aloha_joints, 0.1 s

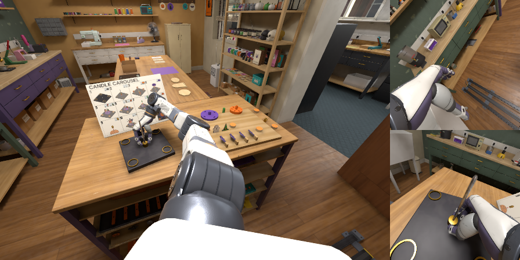R joints 22 65 3 45 98 -98 -63, 415 -625 47, -19 33 -92, 84 54 2, 12, tips 15 27 124, 15 64 125, 7 43 70, -10 40 61, -21 40 55. L joints 58 55 -31 112 58 -96 35, 555 313 247, 0 0 -100, -100 0 0, 96, tips 15 12 123, 21 -106 124, 4 -106 125, -13 -107 122, -28 -104 102. Torso joints 712. Base. Head -81 37. Camera 65 -85 577, 13 -78 -61, -99 -16 0
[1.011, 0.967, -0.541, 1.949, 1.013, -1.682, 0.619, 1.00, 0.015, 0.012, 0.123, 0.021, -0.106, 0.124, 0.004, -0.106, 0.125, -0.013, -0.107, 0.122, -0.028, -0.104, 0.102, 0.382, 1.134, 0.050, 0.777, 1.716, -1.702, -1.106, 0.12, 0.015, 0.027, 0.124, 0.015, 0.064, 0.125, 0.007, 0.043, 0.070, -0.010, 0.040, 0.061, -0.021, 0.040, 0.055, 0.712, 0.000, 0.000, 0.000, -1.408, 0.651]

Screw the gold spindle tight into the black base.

[1.012, 0.966, -0.542, 1.947, 1.013, -1.683, 0.618, 1.00, 0.015, 0.012, 0.123, 0.021, -0.106, 0.124, 0.004, -0.106, 0.125, -0.013, -0.107, 0.122, -0.028, -0.104, 0.102, 0.068, 1.097, 0.372, 1.001, 1.694, -1.543, -0.846, 0.00, 0.017, 0.045, 0.118, 0.018, 0.045, 0.119, 0.007, 0.043, 0.067, -0.010, 0.040, 0.059, -0.021, 0.041, 0.053, 0.712, 0.000, 0.000, 0.000, -1.406, 0.652]
